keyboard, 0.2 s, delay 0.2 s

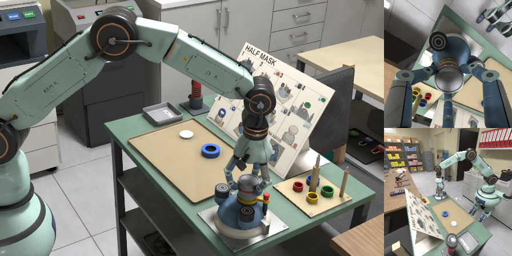R 167 773 1016, 0 100 0, -58 0 81, 51, tips 0 -31 146, 30 17 146, -30 18 146. Base. Camera 896, 1 52 86, 100 -3 0

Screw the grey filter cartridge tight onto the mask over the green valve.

> e24 x14
